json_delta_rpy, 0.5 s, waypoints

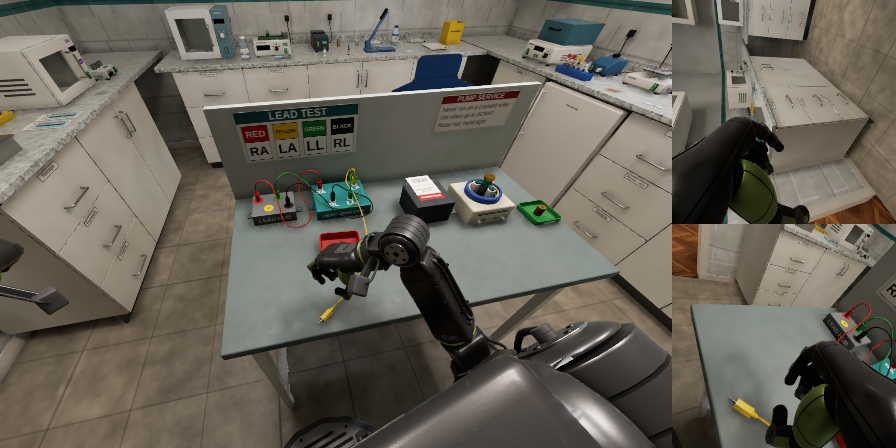R 357 -143 72, -5 16 -99, 86 50 3, 14, tips 17 26 106, 17 68 108, 6 43 74, -10 40 66, -21 39 60. L 516 375 202, 18 68 -71, -97 25 0, 47, tips 15 -4 123, 15 -89 124, 6 -43 74, -10 -40 66, -22 -39 59. Base. Camera 95 -33 557, 63 -30 -71, -42 -91 0

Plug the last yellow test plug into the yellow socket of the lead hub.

{"right": {"position": {"x": -9.6, "y": 1.4, "z": -9.9}, "rotation": {"roll": 1.0, "pitch": 2.2, "yaw": -1.8}, "thumb": {"thumb_x": -0.5, "thumb_y": -0.6, "thumb_z": 0.8}, "index": {"index_x": 0.0, "index_y": -0.3, "index_z": -0.1}, "middle": {"middle_x": 0.2, "middle_y": 0.1, "middle_z": -0.1}, "little": {"little_x": -0.7, "little_y": -0.2, "little_z": -0.7}}, "left": {"position": {"x": 0.4, "y": 0.0, "z": -0.1}, "rotation": {"roll": 0.1, "pitch": 0.0, "yaw": 0.0}, "thumb": {"thumb_x": 0.0, "thumb_y": 0.1, "thumb_z": 0.0}, "index": {"index_x": 0.1, "index_y": -0.1, "index_z": -0.3}, "middle": {"middle_x": 0.0, "middle_y": 0.0, "middle_z": 0.1}, "ring": {"ring_x": -0.1, "ring_y": 0.0, "ring_z": -0.1}, "little": {"little_x": 0.3, "little_y": 0.0, "little_z": 0.0}}, "base": {"forward": 0.0, "left": -0.2, "turn_left": 0.0}}
